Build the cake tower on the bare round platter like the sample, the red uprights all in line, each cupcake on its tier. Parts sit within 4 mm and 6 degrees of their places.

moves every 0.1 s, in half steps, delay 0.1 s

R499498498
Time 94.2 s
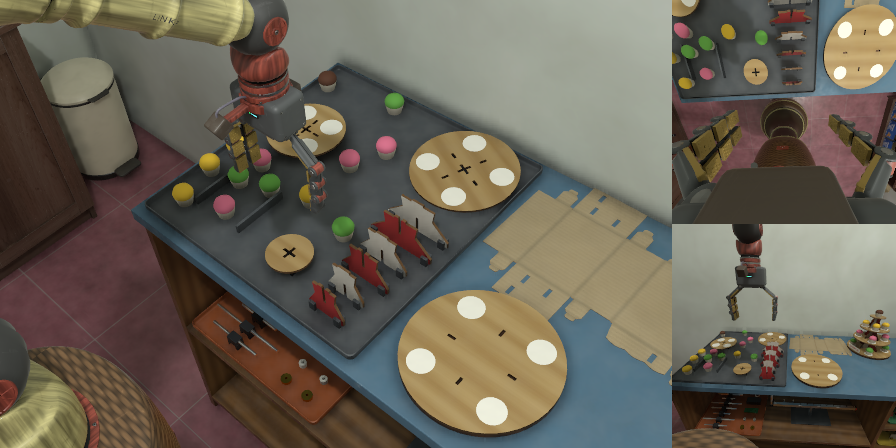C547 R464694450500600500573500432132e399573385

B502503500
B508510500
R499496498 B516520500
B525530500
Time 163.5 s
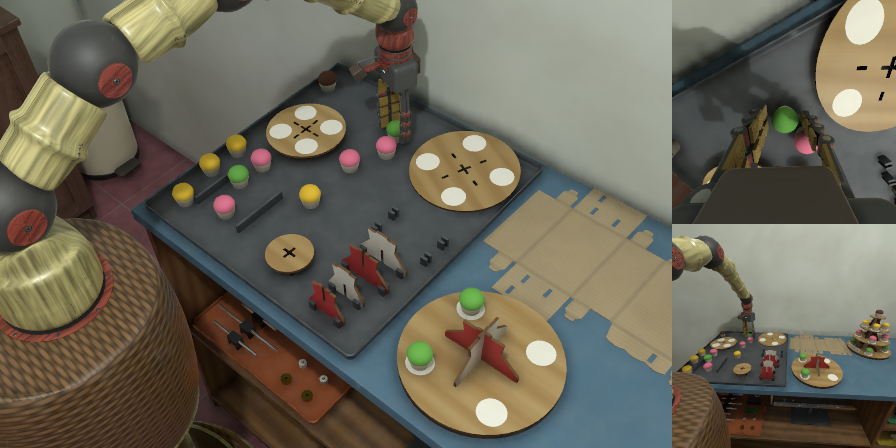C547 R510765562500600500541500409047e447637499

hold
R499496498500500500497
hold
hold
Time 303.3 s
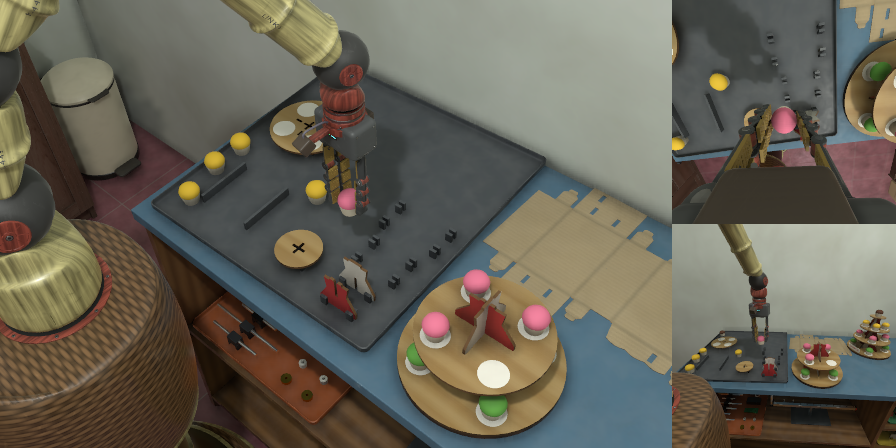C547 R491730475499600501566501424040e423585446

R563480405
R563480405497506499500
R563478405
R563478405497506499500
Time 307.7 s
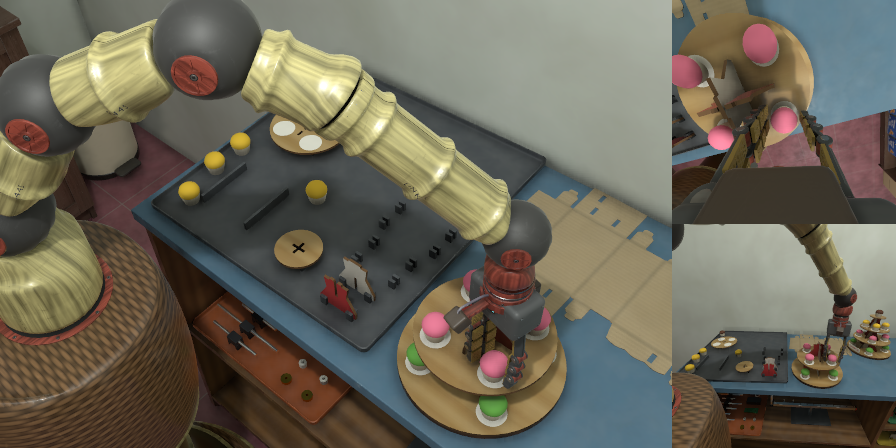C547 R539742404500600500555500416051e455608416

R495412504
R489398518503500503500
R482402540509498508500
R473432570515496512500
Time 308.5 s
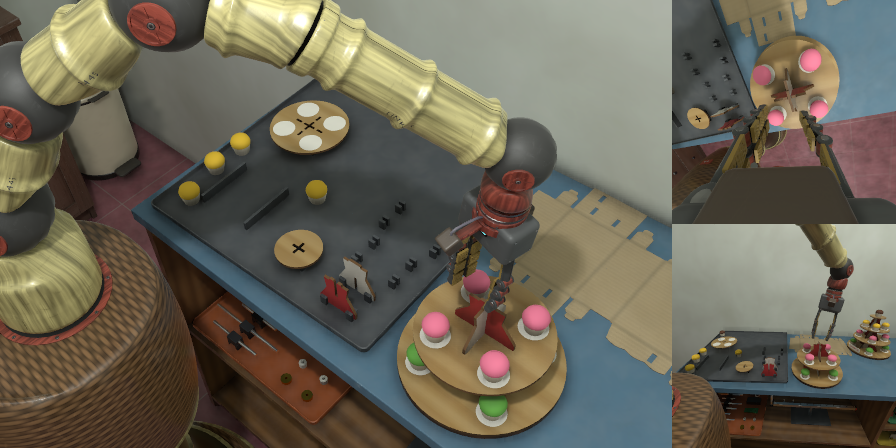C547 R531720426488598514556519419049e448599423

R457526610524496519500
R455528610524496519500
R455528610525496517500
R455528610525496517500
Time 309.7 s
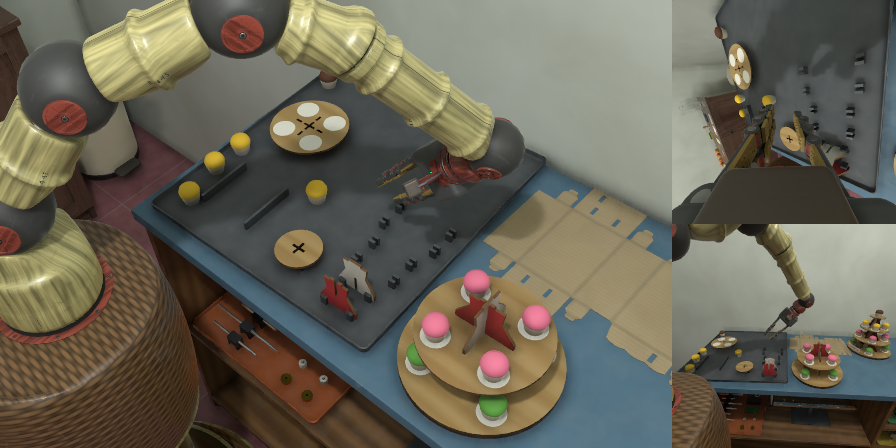C547 R506737493450570551544571446030e463619445

R457528610525496519500
R457528610524496519500
R457526610523498518500
R454528608523498518500
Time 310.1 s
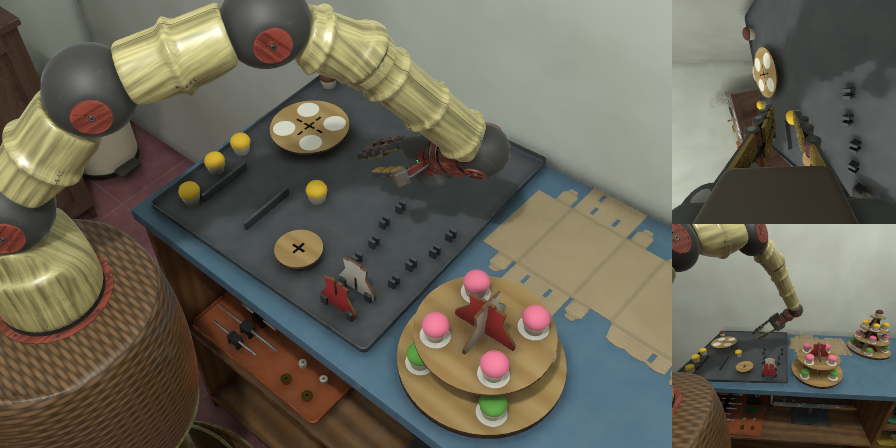C547 R497743516440554559535584459030e467632455

R454528608525498517500
R456528608525496519500
R459532605523496518500
R466548586518498515500
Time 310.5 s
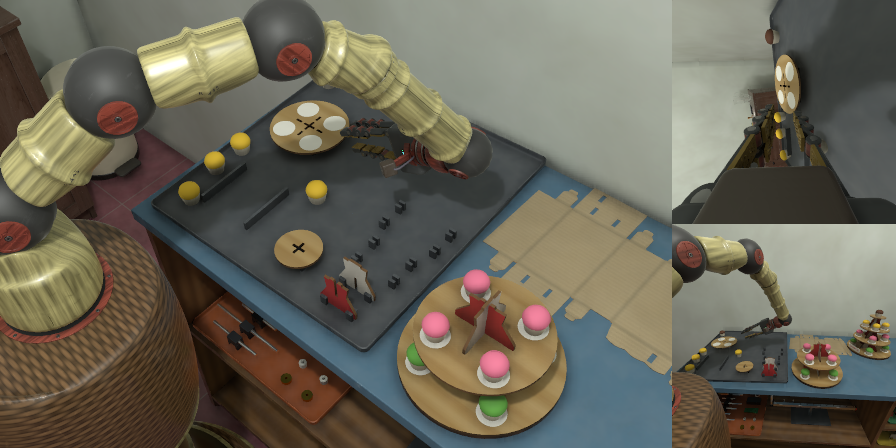C547 R489748538432536564525593475030e470648468

R473560562514500510500
R483556531508502506500
R491540511
R496520501
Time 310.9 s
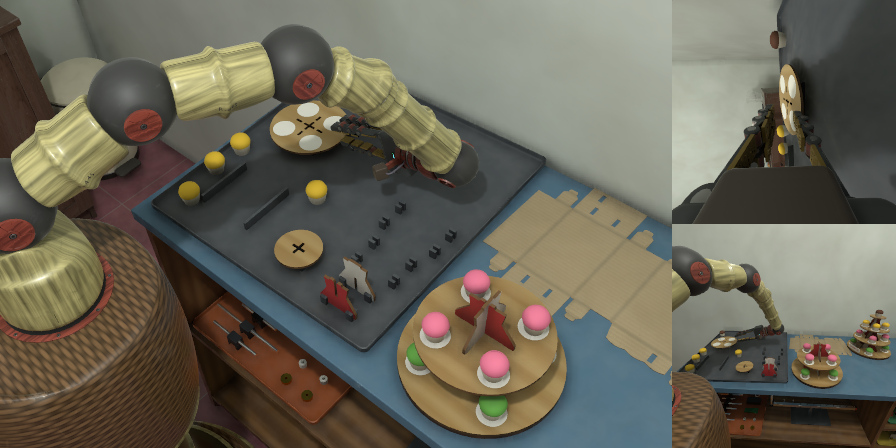C547 R485759549429526566519597482030e471662473

R497506499
R497500499500500500500
hold
hold
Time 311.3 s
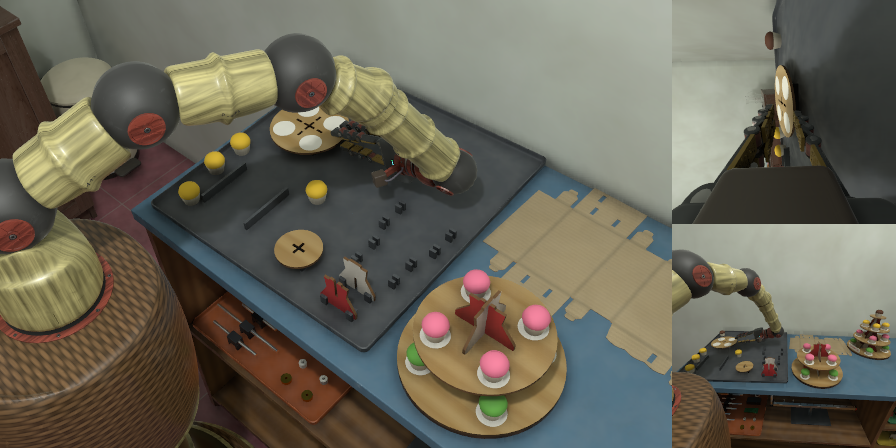C547 R485761549429526566519597482030e471663473

R496504499
R496512499
R489518504
R483514512
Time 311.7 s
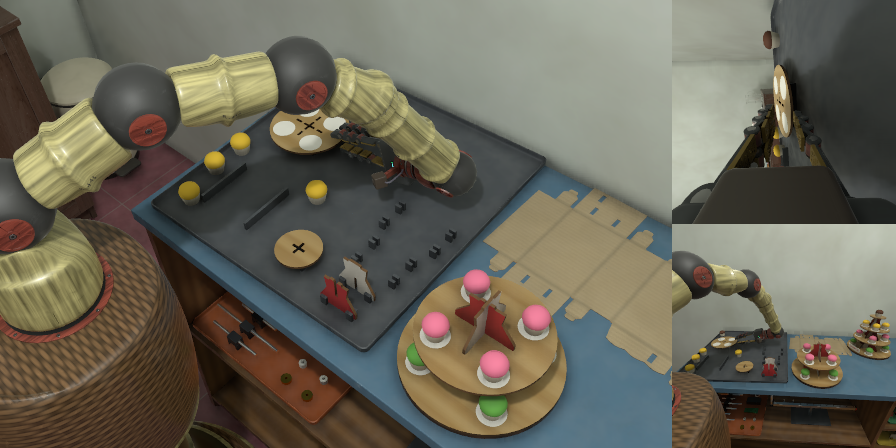C547 R484763549429526566519597482030e471665473

R475508519
R472500522
R475496521
R482496515
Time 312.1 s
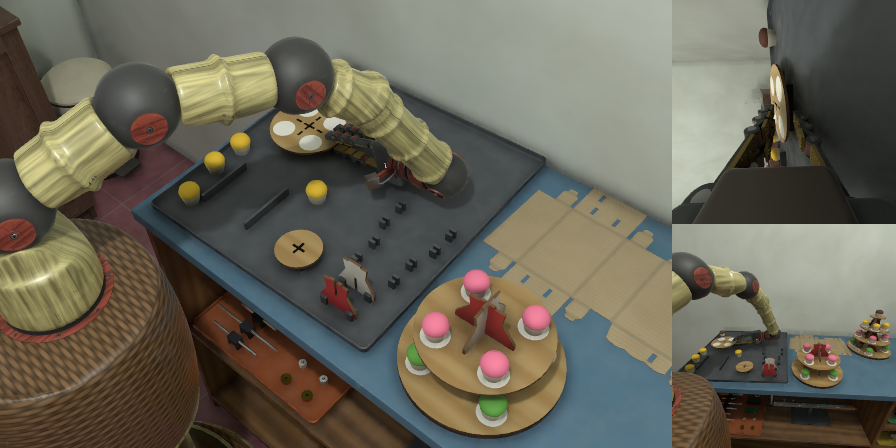C547 R480765553429526566519597482030e469665476

R490496508
R494496502
hold
R497498499500500500470
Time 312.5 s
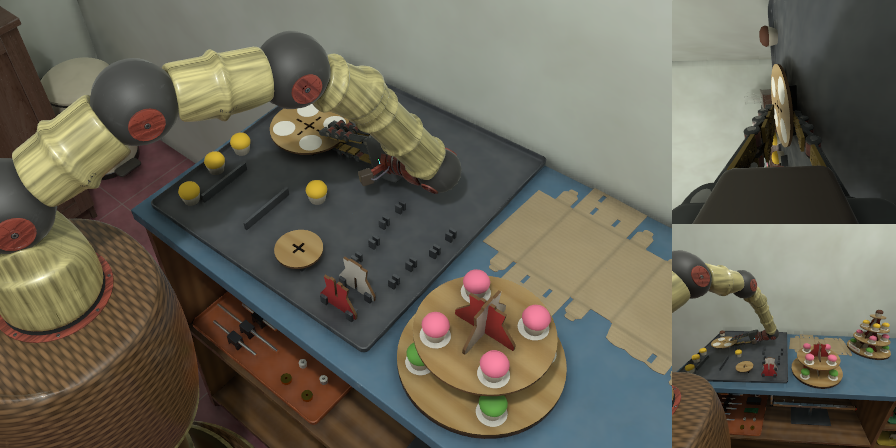C547 R478765554430526566519597482030e469664477

Re508504504
hold
hold
hold
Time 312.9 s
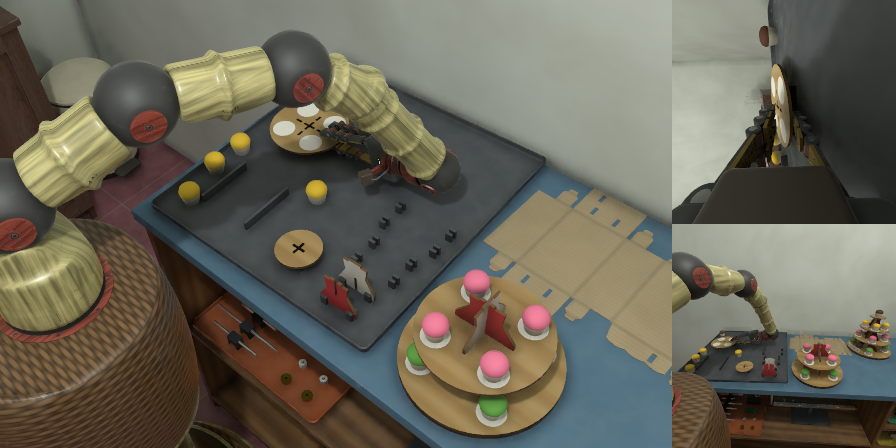C547 R478765554430526566519597482020e469664477

hold
hold
hold
R497498499499500498500
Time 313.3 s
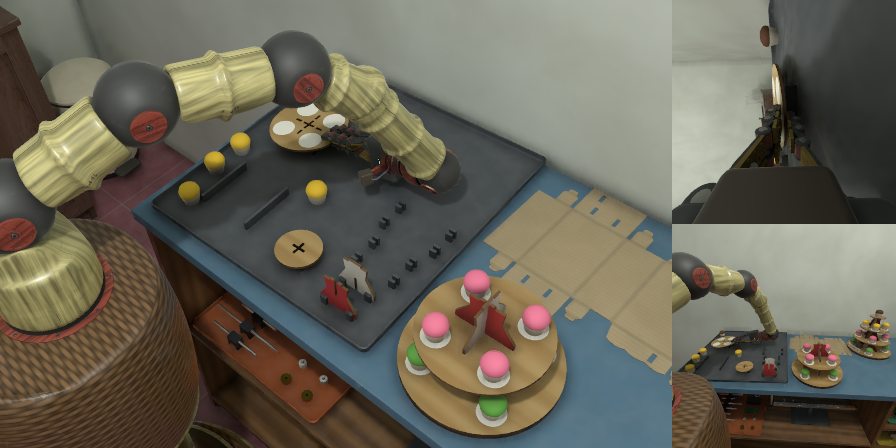C547 R478765554429525566518597483008e469664477

hold
hold
hold
R497486499499500498500
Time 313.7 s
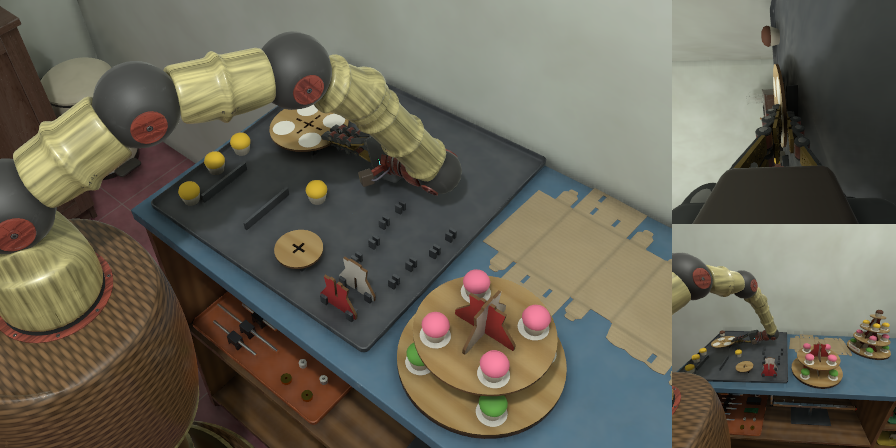C547 R478765554429524566518597483007e469665477

R496468499503500501500
R497440499506500506500
R499418496510500511500
R502398493516502516500
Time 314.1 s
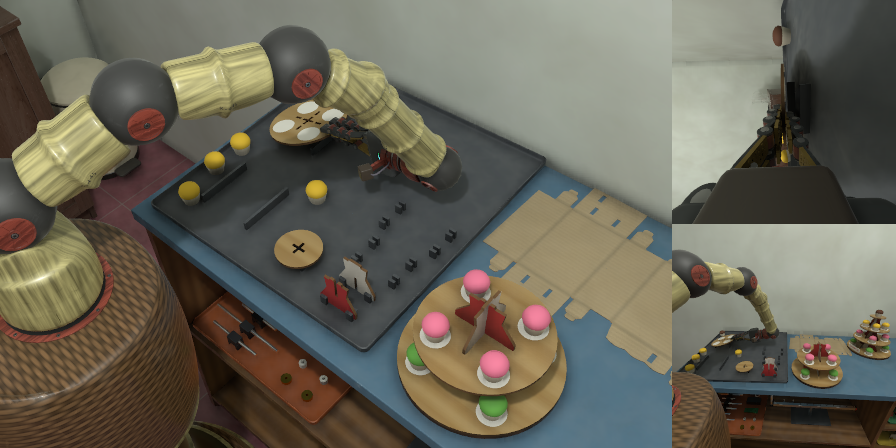C547 R478755554429518568513598488004e469659476

R501398483517504518500
R508406461514512516500
R517418437511518515500
R525440413508526512500
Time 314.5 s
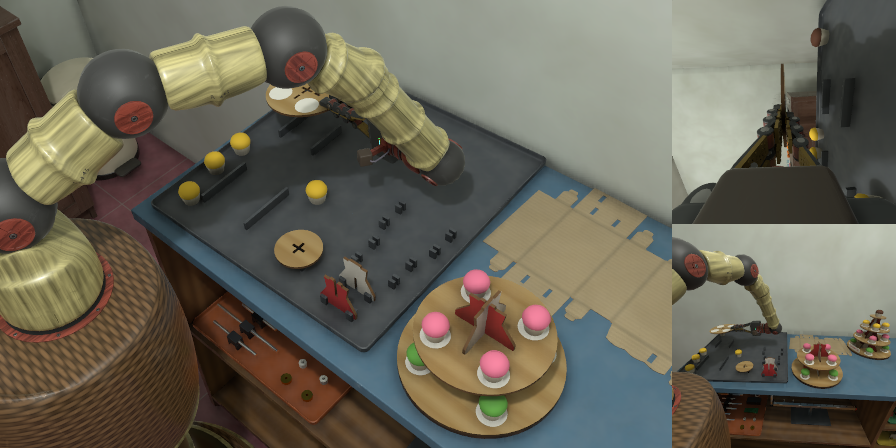C547 R481736547434504575502600496004e469648469

R529460399503530508500
R533476392499534504500
R532482390497534503500
R532486390497534503500
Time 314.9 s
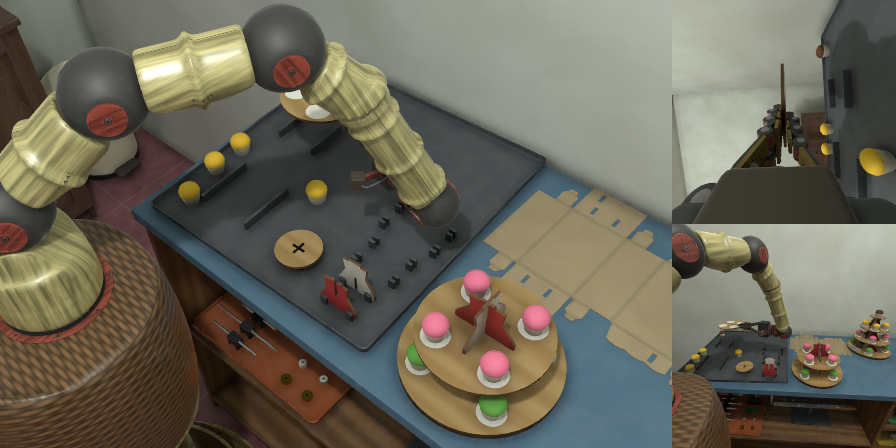C547 R488730525453501588497600497004e469638451

R530486390497532503500
R530488390497532503500
R532486390497534503500
R534484389497536503500
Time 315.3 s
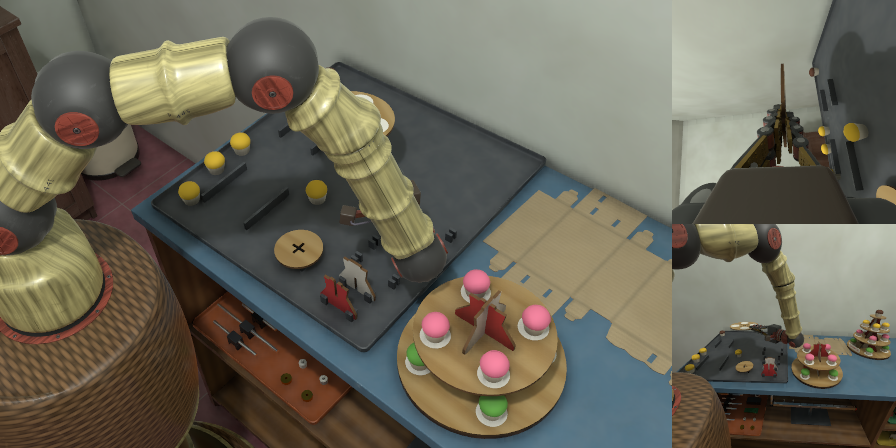C547 R495728502476502597493600496004e467631432

R532486388495534504500
R532486390495534504500
R534486389497534503500
R534486389497534503500
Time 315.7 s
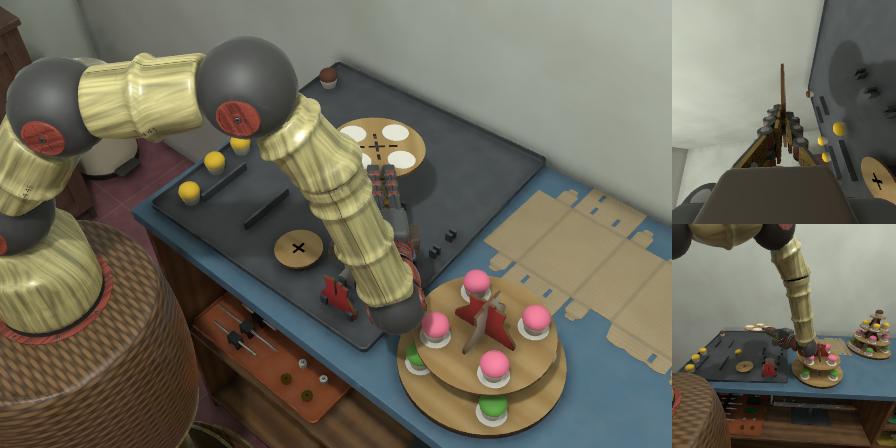C547 R503726479501505600489599495004e462625415

R534486389497536503500
R532486390495536504500
R534484389497536503500
R534484389497534503500
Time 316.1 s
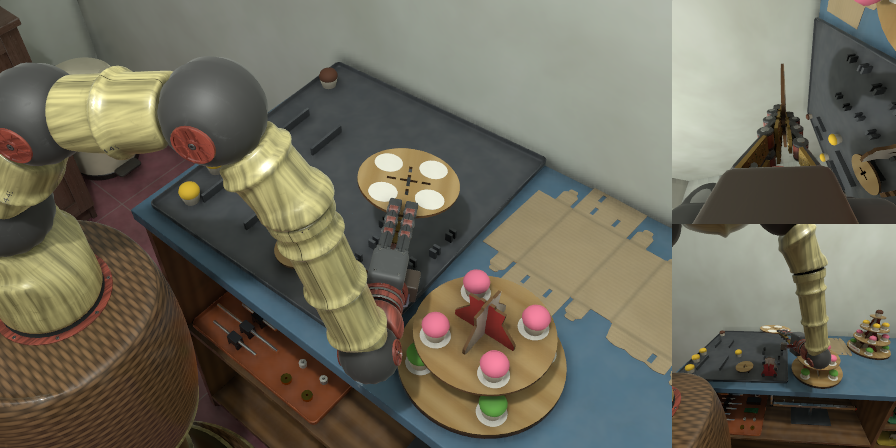C547 R510724455527508596485599496004e455620401

R534484387496534501500
R534484387494536502500
R534486387495536504500
R534486387497536503500
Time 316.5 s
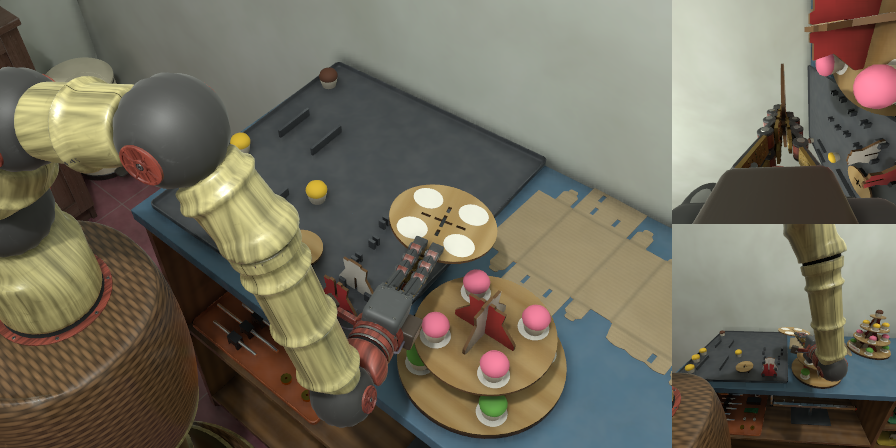C547 R517721432549512586482598497004e447616390

R534488389497534503500
R532500401497532503500
R527516419496526501500
R516528452498516501500
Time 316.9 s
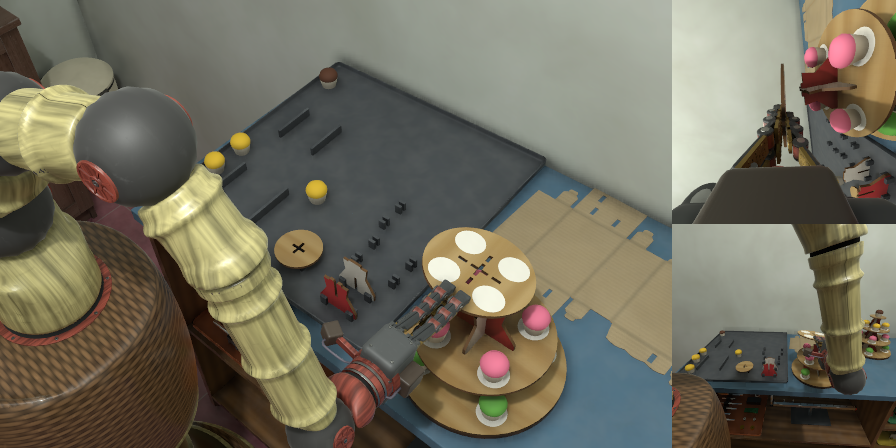C547 R524722411566515573479598499004e442615383

R506528481
R500516500500502500500
R497504503
R496496501
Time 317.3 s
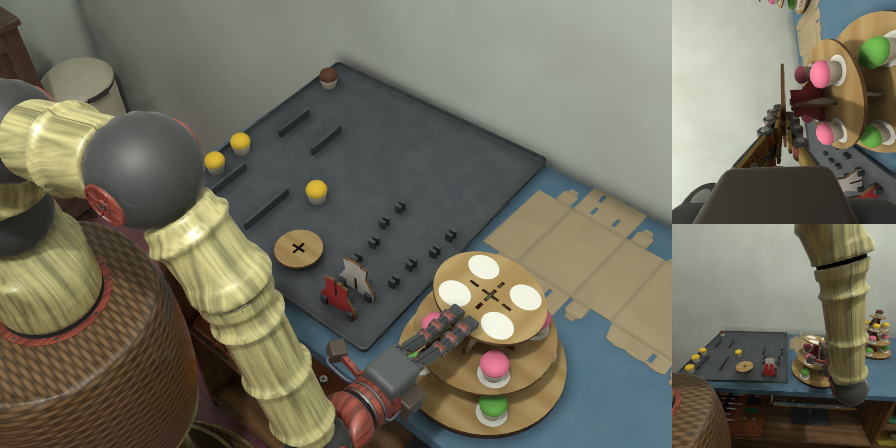C547 R525727409569515571479598499004e443618381

hold
hold
hold
R499500498
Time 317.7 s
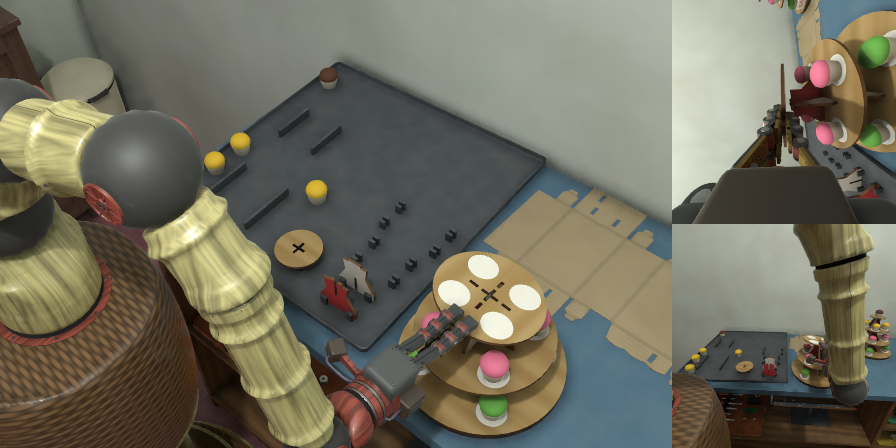C547 R525727409569515571479598499004e443618381

R499504498501500497500
R501506496
R501504496504500499500
R499504498
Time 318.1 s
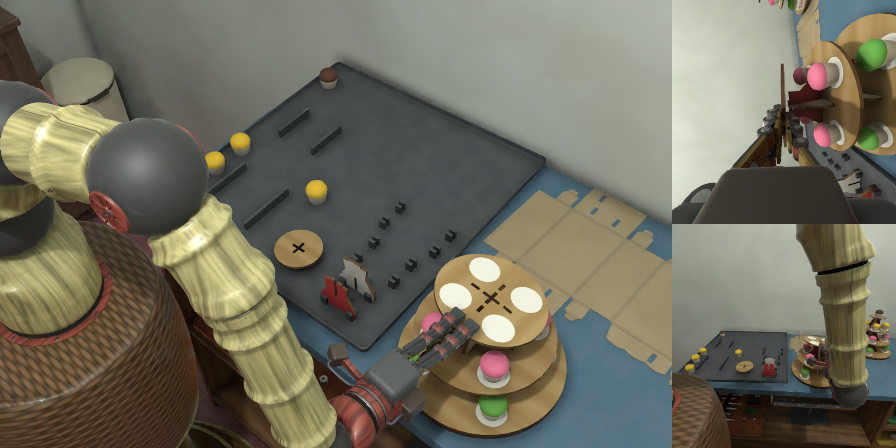C547 R526728408569514571480598500004e445621380

R496504501
R492500501499500498500
R489498499
R487498498
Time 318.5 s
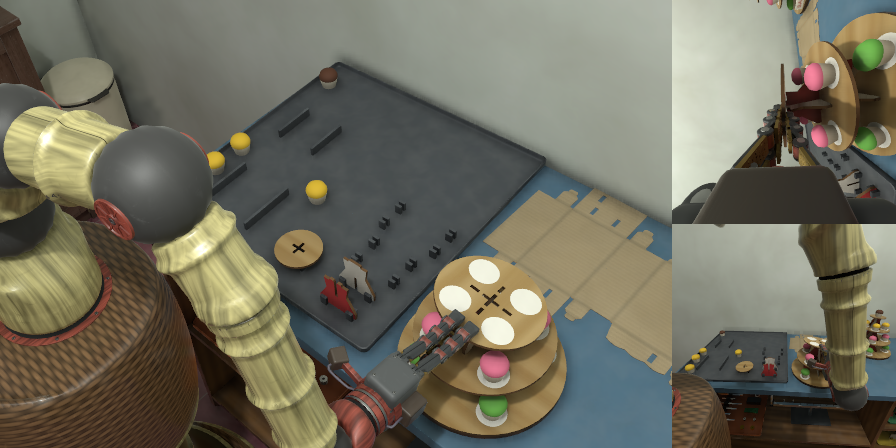C547 R525729408569513571480598500004e445622380

R485498499
R491500499499500498500
R498502501500500494500
R503508501500500487500
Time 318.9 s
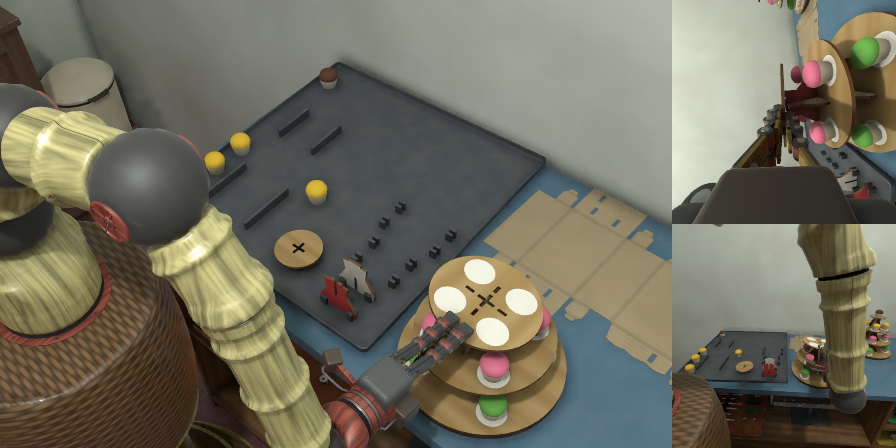C547 R524730408569512571482598500004e445623379

R502510499502500480500
R498512501501500478500
R496510499501500478500
R496506499501500485500
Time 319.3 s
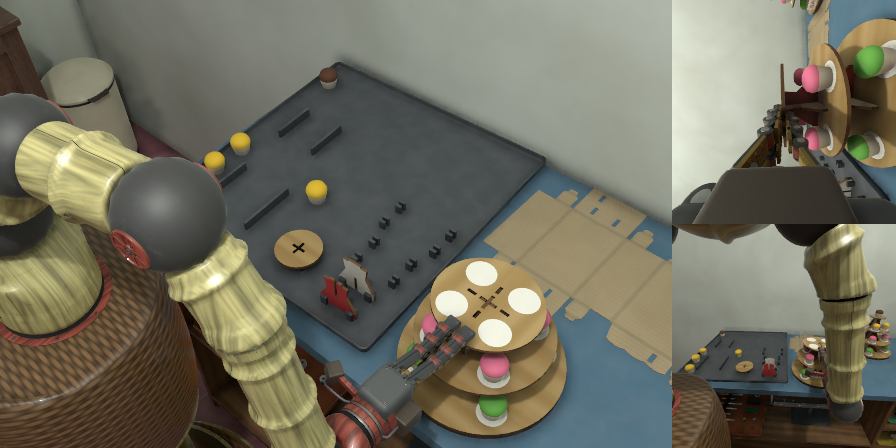C547 R524733408570502572496600501004e448631377

R496504499501500489500
hold
hold
R498496501
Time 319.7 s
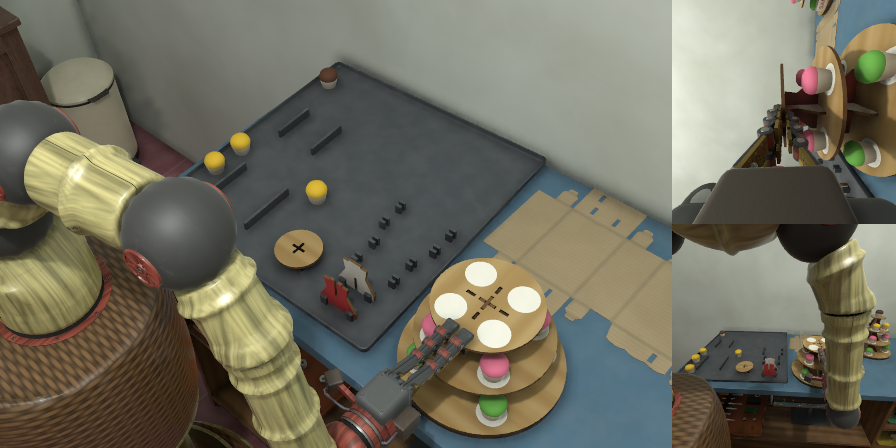C547 R524734408570498572501600501004e449634376

hold
R498496501500500500510
Re515502489
hold
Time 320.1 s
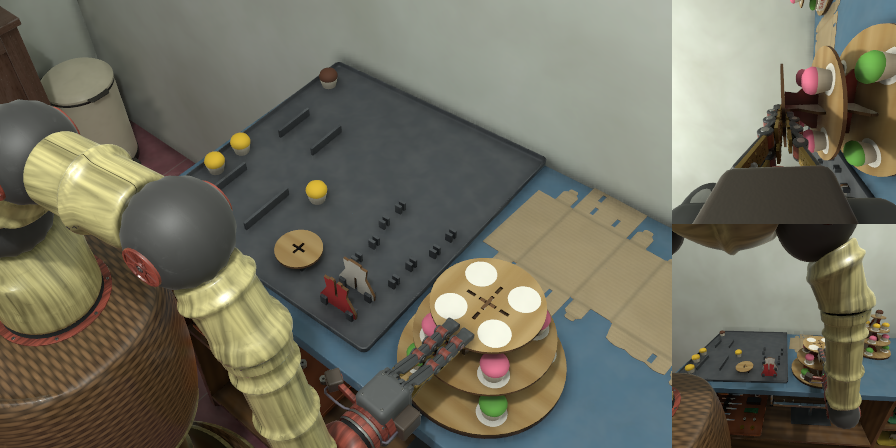C547 R524734408570499572501600501004e449634376

hold
hold
hold
hold
